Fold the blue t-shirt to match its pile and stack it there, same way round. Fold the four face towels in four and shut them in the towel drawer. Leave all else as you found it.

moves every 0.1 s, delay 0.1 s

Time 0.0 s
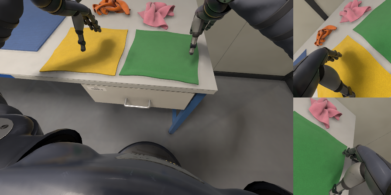C561 R543568348500600500524500597096t515488623i521606624m504606625r487607622l472604602e606549291 L450568352500600500476500403096t515512623i521394624m504394625r487393622l472396602e381561298 E514560

hold
E500489
E500464
E500434
E500415
E500415
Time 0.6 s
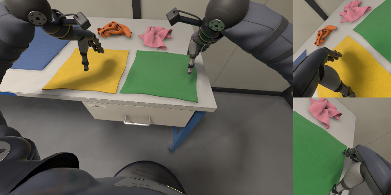C551 R543571345500600500524500597096t515488623i521606624m504606625r487607622l472604602e606552289 L450571350500600500476500403096t515512623i521394624m504394625r487393622l472396602e381564296 E514550

E500438
hold
hold
hold
hold
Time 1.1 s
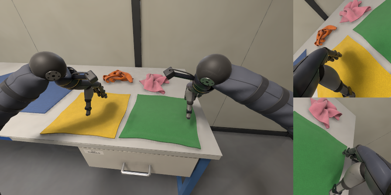C535 R543577343500600500524500597096t515488623i521606624m504606625r487607622l472604602e606557287 L450577347500600500476500403096t515512623i521394624m504394625r487393622l472396602e381570293 E514535

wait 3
E512500
E538500
E571500
E600500
E616500
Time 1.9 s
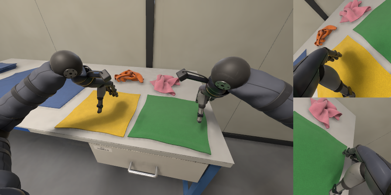C535 R558577336500600500536500593096t515488623i521606624m504606625r487607622l472604602e613557272 L466577353500600500463500407096t515512623i521394624m504394625r487393622l472396602e391570308 E522535

E613500
E593500
E559500
hold
hold
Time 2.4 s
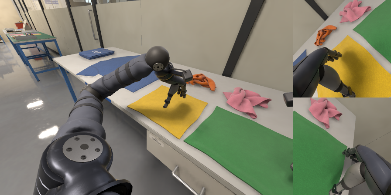C535 R606577292500600500579500561096t515488623i521606624m504606625r487607622l472604602e620557209 L536577353500600500421500439096t515512623i521394624m504394625r487393622l472396602e448570354 E553535

hold
hold
hold
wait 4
Re500498499 Le497496499
hold
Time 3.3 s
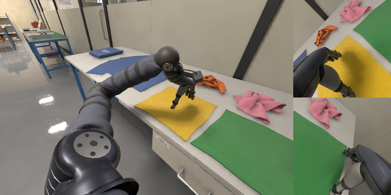C535 R608577288500600500582500558096t515488623i521606624m504606625r487607622l472604602e619557204 L540577352500600500418500442096t515512623i521394624m504394625r487393622l472396602e453570356 E555535

Re500497498 Le495493499
Re500497498 L500501500e494492498
R500500500e500495498 Le493490498
Re500495497 L500501499e493489498
R500501499e500495497 Le493488498
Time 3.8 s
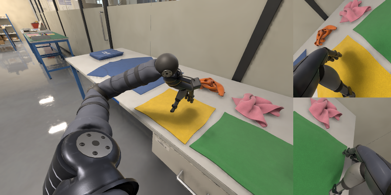C535 R608582288500600500582500558096t515488623i521606624m504606625r487607622l472604602e619560204 L540582352500600500418500442096t515512623i521394624m504394625r487393622l472396602e450571355 E555535

Re500494497 Le492486497
Re500493497 Le492485497
Re500492497 Le492484497
Re500492497 Le492483497
Re500491497 Le492482497
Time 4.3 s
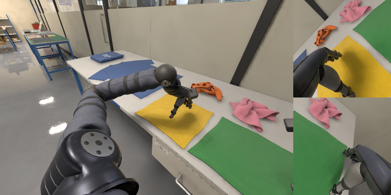C535 R608591288500600500582500558096t515488623i521606624m504606625r487607622l472604602e619566202 L540591352500600500418500442096t515512623i521394624m504394625r487393622l472396602e446572354 E555535

Re499491497 Le492481497
Re499491497 Le493480497
Re499490497 Le493479497
Re499489497 Le494479497
Re499489497 Le495480498
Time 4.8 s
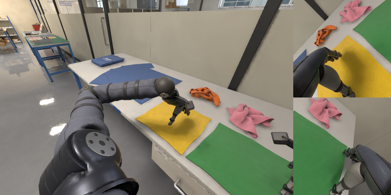C535 R608602288500600500582500558096t515488623i521606624m504606625r487607622l472604602e619572200 L540602352500600500418500442096t515512623i521394624m504394625r487393622l472396602e443573352 E555535

Re499491497 Le496483498
Re498491497 Le497484498
Re498489497 Le497482498
Re498489497 Le497481498
Re498489497 Le498482498
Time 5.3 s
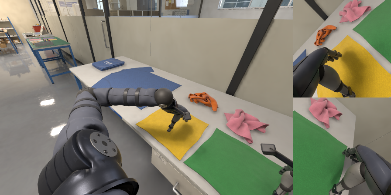C535 R608614288500600500582500558096t515488623i521606624m504606625r487607622l472604602e618577199 L540614352500600500418500442096t515512623i521394624m504394625r487393622l472396602e441574351 E555535

Re498489498 Le498483498
Re498489498 Le499484498
Re498489498 Le499485498
Re497489498 Le500485498
Re497489498 Le500485498
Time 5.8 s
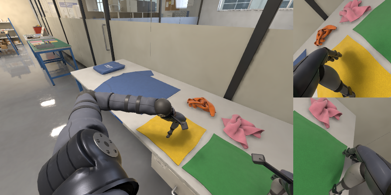C535 R608625288500600500582500558096t515488623i521606624m504606625r487607622l472604602e617583197 L540626352500600500418500442096t515512623i521394624m504394625r487393622l472396602e440577350 E555535

Re497489498 Le500485498
Re497488499 Le500486498
Re497488499 Le501487498
Re497489499 Le501488498
Re497492499 Le501490498
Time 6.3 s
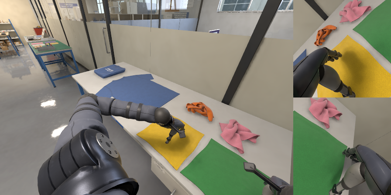C535 R608637288500600500582500558096t515488623i521606624m504606625r487607622l472604602e615588196 L540637352500600500418500442096t515512623i521394624m504394625r487393622l472396602e440581349 E555535

R500499500e498493499 Le501492499
Re498493500 Le500493499
Re498493499 L500499500e500493499
Re498494499 Le500494499
hold
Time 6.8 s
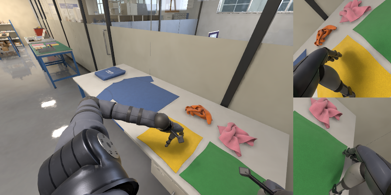C535 R608644288500600500581500558096t515488623i521606624m504606625r487607622l472604602e614591196 L540644352500600500418500442096t515512623i521394624m504394625r487393622l472396602e441583349 E555535

Re499496500 L500499499e500497499
R500499500 Le500497499
hold
hold
hold
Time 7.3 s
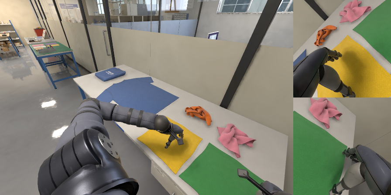C535 R608647288500600500582500558096t515488623i521606624m504606625r487607622l472604602e613592196 L540647352500600500418500442096t515512623i521394624m504394625r487393622l472396602e441584348 E555535

hold
B500500502
B500500507
B500500514
B500500520
L499500501 B500500526
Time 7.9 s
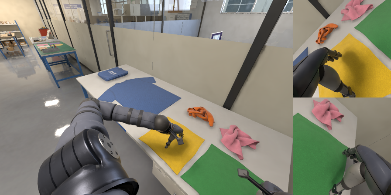C535 R608646288500600500582500558096t515488623i521606624m504606625r487607622l472604602e613592195 L540647352500600500418500442096t515512623i521394624m504394625r487393622l472396602e442584349 E555535

B500500531
B500500537
R499500501 L499499500 B500500542
B500500547
B500500551
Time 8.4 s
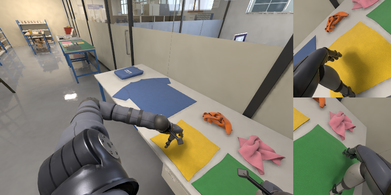C535 R608646288500600500582500558096t515488623i521606624m504606625r487607622l472604602e612592194 L540647352500600500418500442096t515512623i521394624m504394625r488393622l472396602e443584349 E555535

B500500556
L499500500 B500500561
B500500565
B500500569
B500500572
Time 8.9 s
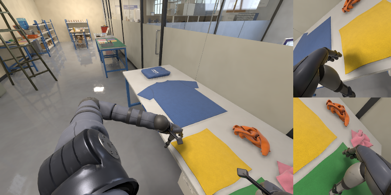C535 R608646288500600500582500558096t515488623i521606624m504606625r487607622l472604602e612592193 L540647352500600500418500442096t515512623i521394624m504394625r487393622l472396602e444584350 E555535

B500500575
B500500577
R499499500 B500500580
B500500582
B500500583
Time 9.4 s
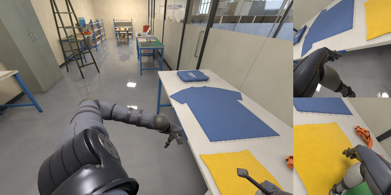C535 R608646288500600500582500558096t515488623i521606624m504606625r487607622l472604602e612592193 L540647352500600500418500442096t515512623i521394624m504394625r487393622l472396602e444583350 E555535

R500500500 B500500584
B500500585
B500500585
B500500585
B500500584
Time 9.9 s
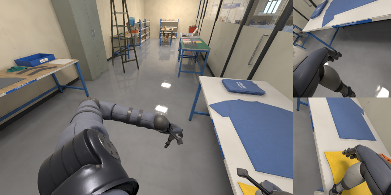C535 R608646288500600500582500558096t515488623i521606624m504606625r487607622l472604602e612592193 L540647352500600500418500442096t515512623i521394624m504394625r487393622l472396602e444583350 E555535

B500500583
B500500581
B500500579
B500500576
B500500573
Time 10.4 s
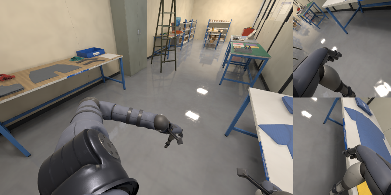C535 R608646288500600500582500558096t515488623i521606624m504606625r487607622l472604602e612592193 L540647352500600500418500442096t515512623i521394624m504394625r487393622l472396602e444583350 E555535

B500500570
B500500567
B500500563
B500500559
B500500554
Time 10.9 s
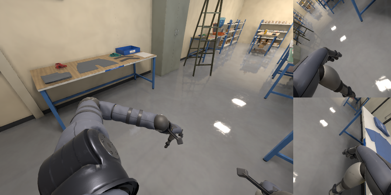C535 R608646288500600500582500558096t515488623i521606624m504606625r487607622l472604602e612592194 L540647352500600500418500442096t515512623i521394624m504394625r487393622l472396602e443583349 E555535

B500500549
B500500544
R501500499 L501500499 B500500539
B500500533
B500500528
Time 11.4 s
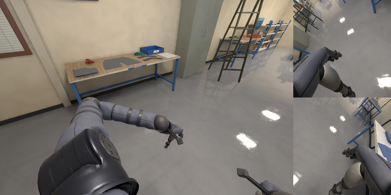C535 R608646288500600500582500558096t515488623i521606624m504606625r487607622l472604602e613592195 L540647352500600500418500442096t515512623i521394624m504394625r487393622l472396602e442584349 E555535

R500500499 B500500522
B500500516
R501500498 L501499500 B500500510
hold
B502500501
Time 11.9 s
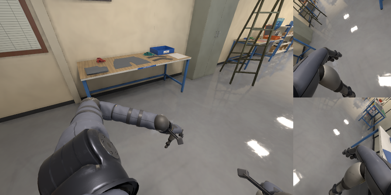C535 R608646288500600500582500558096t515488623i521606624m504606625r487607622l472604602e613592196 L540647352500600500418500442096t515512623i521394624m504394625r487393622l472396602e441584348 E555535

B507500500
R500500501 B513500499
B519500499
B525500500
L501501500 B530500500
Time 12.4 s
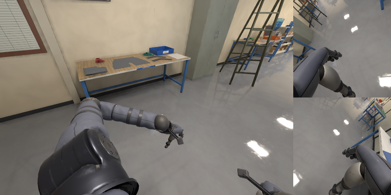C535 R608646288500600500582500558096t515488623i521606624m504606625r487607622l472604602e612592195 L540646352500600500418500442096t515512623i521394624m504394625r487393622l472396602e440584348 E555535

B535500500
B540500500
B545500500
B549500500
B553500500
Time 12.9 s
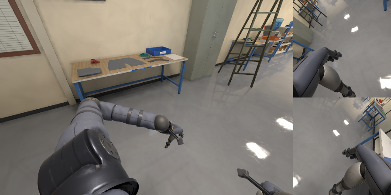C535 R608646288500600500582500558096t515488623i521606624m504606625r487607622l472604602e611592195 L540646352500600500418500442096t515512623i521394624m504394625r487393622l472396602e439584347 E555535

B557500500
B561500500
B563500500
B566500500
B569500500
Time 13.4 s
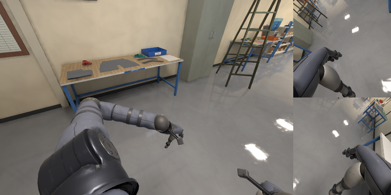C535 R608646288500600500582500558096t515488623i521606624m504606625r487607622l472604602e610592194 L540647352500600500418500442096t515512623i521394624m504394625r487393622l472396602e438584346 E555535

B570500500
B571500500
B573500500
B574500500
B573500500
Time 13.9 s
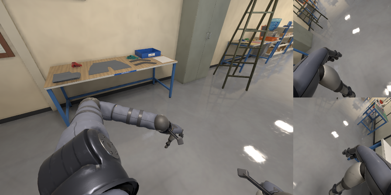C535 R608646288500600500582500558096t515488623i521606624m504606625r487607622l472604602e610592194 L540647352500600500418500442096t515512623i521394624m504394625r487393622l472396602e438584346 E555535

B573500500
B572500500
B570500500
B569500500
B567500500
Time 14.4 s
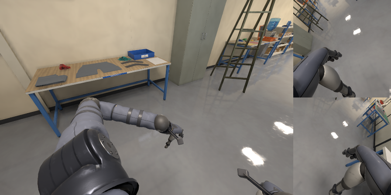C535 R608646288500600500582500558096t515488623i521606624m504606625r487607622l472604602e610592194 L540647352500600500418500442096t515512623i521394624m504394625r487393622l472396602e437584346 E555535

B564500500
B561500500
B558500500
B554500500
B550500500
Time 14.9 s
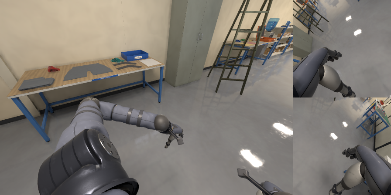C535 R608646288500600500582500558096t515488623i521606624m504606625r487607622l472604602e610592194 L540647352500600500418500442096t515512623i521394624m504394625r487393622l472396602e438584346 E555535

B546500500
B542500500
B537500500
B531500500
R499499499 B525500500
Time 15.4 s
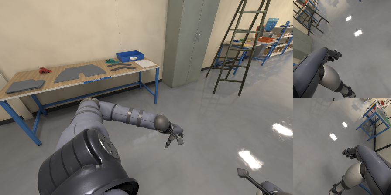C535 R608647288500600500582500558096t515488623i521606624m504606625r487607622l472604602e611592195 L540647352500600500418500442096t515512623i521394624m504394625r487393622l472396602e439584347 E555535

B520500500
B515500500
B509500500
B504500499
B501500496
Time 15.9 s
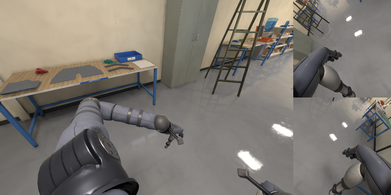C535 R608647288500600500582500558096t515488623i521606624m504606625r487607622l472604602e612592196 L540647352500600500418500442096t515512623i521394624m504394625r487393622l472396602e440584348 E555535

B500500491
B499500484
L501500500 B499500478
R501500499 B500500471
L501500499 B500500465
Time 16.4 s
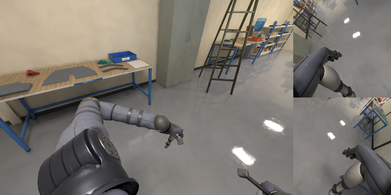C535 R608646288500600500582500558096t515488623i521606624m504606625r487607622l472604602e613592197 L540647352500600500418500442096t515512623i521394624m504394625r487393622l472396602e439584348 E555535

B500500460
B500500455
R500500499 B500500449
L501499500 B500500443
B500500439
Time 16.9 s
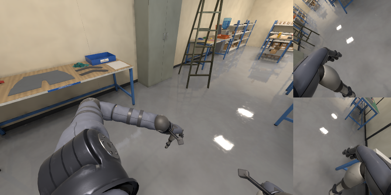C535 R608646287500600500582500558096t515488623i521606624m504606625r487607622l472604602e614592198 L541647352500600500418500442096t515512623i521394624m504394625r487393622l472396602e438584347 E555535

B500500435
B500500431
L500500499 B500500427
R500500499 B500500424
B500500422
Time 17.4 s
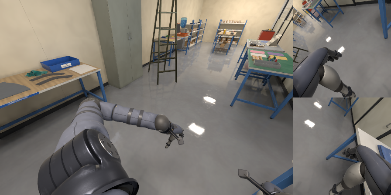C535 R608646287500600500582500558096t515488623i521606624m504606625r487607622l472604602e614592199 L541647352500600500418500442096t515512623i521394624m504394625r487393622l472396602e437584347 E555535

B500500420
B500500418
B500500417
B500500416
B500500415
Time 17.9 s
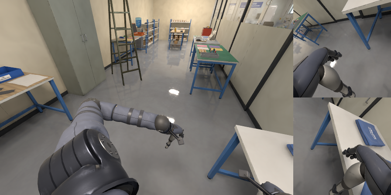C535 R608646287500600500582500558096t515488623i521606624m504606625r487607622l472604602e614592199 L541647352500600500418500442096t515512623i521394624m504394625r487393622l472396602e437585346 E555535

B500500416
B500500417
B500500418
B500500420
B500500422
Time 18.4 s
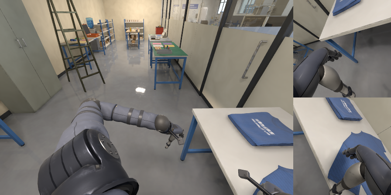C535 R608646287500600500582500558096t515488623i521606624m504606625r487607622l472604602e614592199 L541647352500600500418500442096t515512623i521394624m504394625r487393622l472396602e437585347 E555535

B500500425
B500500428
B500500432
B500500437
B500500441
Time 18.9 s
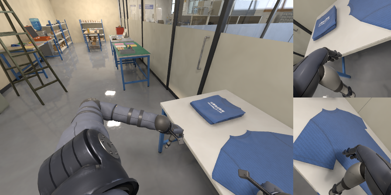C535 R608646287500600500582500558096t515488623i521606624m504606625r487607622l472604602e614592198 L541647352500600500418500442096t515512623i521394624m504394625r487393622l472396602e438585347 E555535

B500500446
B500500451
B500500456
R500499501 B500500461
L499500501 B500500468
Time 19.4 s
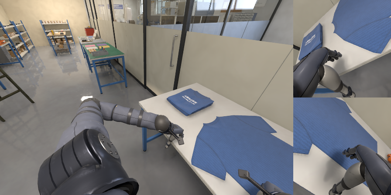C535 R608646287500600500582500558096t515488623i521606624m504606625r487607622l472604602e614592197 L541647352500600500418500442096t515512623i521394624m504394625r487393622l472396602e439585347 E555535

R499500501 B500500474
B500500480
B500500486
L499500500 B500500493
hold
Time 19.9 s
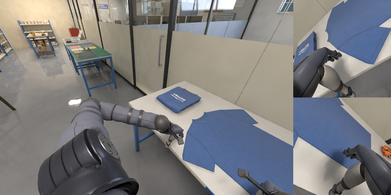C535 R608646288500600500582500558096t515488623i521606624m504606625r487607622l472604602e613592196 L541647352500600500418500442096t515512623i521394624m504394625r487393622l472396602e441584348 E555535

hold
hold
E492502
E469507
E436515
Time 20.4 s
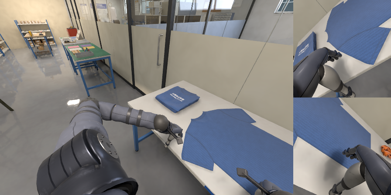C536 R607646290500600500580500559096t515488623i521606624m504606625r487607622l472604602e614592198 L538647353500600500419500441096t515512623i521394624m504394625r487393622l472396602e439584347 E554535

E404522
E384527
E381528
E395525
E426517
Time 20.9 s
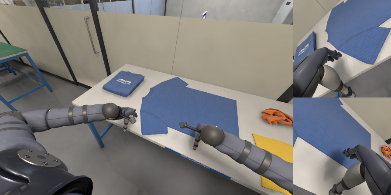C543 R561644336500600500539500592096t515488623i521606624m504606625r487607622l472604602e614589260 L470644355500600500461500408096t515512623i521394624m504394625r487393622l472396602e387581300 E523542

hold
L501500500
hold
hold
hold
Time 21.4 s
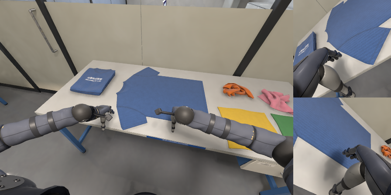C545 R539643345500600500521500598096t515488623i521606624m504606625r487607622l472604602e605588282 L446643347500600500479500402096t515512623i521394624m504394625r487393622l472396602e376581276 E512545

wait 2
R505501501t500501500i500499500m500499500r500499500l500499500 L502500500t500499500i500501500m500501500r500501500l500501500
R511502502t500503501i500497501m500497500r500497500l500498501 L504502501t500497501i500503501m500503500r500503500l500502501
R516503503t500509502i500495501m500495500 L507503502t500491502i500505501m500505500
R520504504t500505501r500497500l500499501 L509504502t500495501r500504500l500501501
R527505506t500504501i500497501m500500501r500496500l500497502 L511505502t500496501i500503501m500500501r500504500l500503502
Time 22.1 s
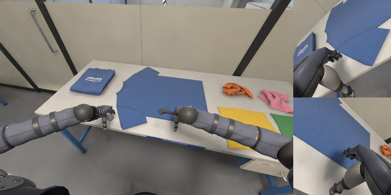C545 R544644347500600500520500598093t515494625i521601625m504602625r488604622l472603603e608587280 L448644347500600500479500402093t515506625i521399625m504398625r488396622l472397603e377583277 E512545

R531506507t500508501i500495501m500499500r500494500l500495503 L513505503t500492501i500505501m500501500r500506500l500505503
R532506507t500502500i500496500m500496500l500497501 L514506504t500498500i500504500m500504500l500503501
R532506507t500502499m500492499r500495500l500496502 L514506503t500498499m500508499r500505500l500504502
R532506508t500500499i500499499m500495500r500496500l500498501 L513506503t500500499i500501499m500505500r500504500l500502501
R532506507t500502499i500497499m500495500r500495500l501496502 L513506503t500498499i500503499m500505500r500505500l500504502
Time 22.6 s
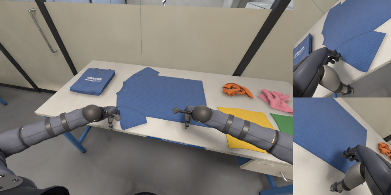C545 R561647350500600500520500598082t515499625i521596626m504596625r488596622l472597606e616585274 L455647349500600500479500402082t515501625i521404626m504404625r488404622l472402606e382590281 E512545

R533506507t500504500i500496500m500495500r500495500 L514506503t500496500i500504500m500505500r500505500
R533506507t500505500i500495500m500495500r500495500l500496502 L514506504t500495500i500505500m500505500r500505500l500504502
R532506507t500505500i500494500m500495500r500495500l500496502 L514506503t500495500i500506500m500505500r500505500l501504502
R532506508t500505500m500495500r500495500l500496501 L513506503t500495500i500505500m500505500r500505500l501504501
R532506508t500505500i500495500m500495500r500495500l500496501 L513506504t500495500i500505500m500505500r500505500l500505501
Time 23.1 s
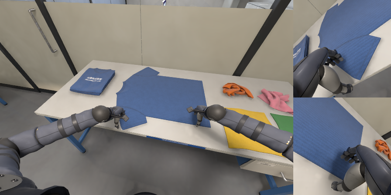C545 R579651355500600500520500598069t515505624i521588625m504589625r488588622l472591609e621583268 L463651351500600500479500402069t515495624i521412625m504411625r488412622l473409609e388597284 E512545

R531506507t500505500i500494500m500495500r500495500l500496500 L513506503t500495500i500505500m500505500r500505500l500504500
R528505506t500504500m500495500r500496500l499499499 L512505503t500496500i500505500m500505500l499501499
R523504505t500504500m500499500r500497500l499498499 L510504502t500496500i500503500m500501500r500503500l499501499
R517503503t500515499i500493500m500496500l499500498 L507503501t500485499i500507500m500504500l499500498
R512502502t500502500i500498500m500499500l500500498 L504502501t500498500i500502500m500501500l499498498
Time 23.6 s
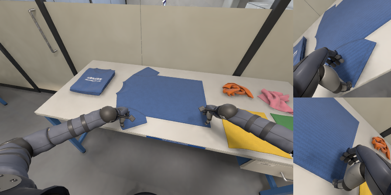C545 R594654358500600500520500598055t515512624i521582625m504583625r488582622l473582611e624581265 L469653353500600500479500402055t515488624i521418625m504417625r488418622l473419611e394602287 E512545

R506501501t500510499i500493500m500495500 L502501501t500490499i500507500m500505500l499499498
Rt500495500i500502500m500499500 Lt500505500i500498500m500501500
hold
hold
R500502500 L499501500
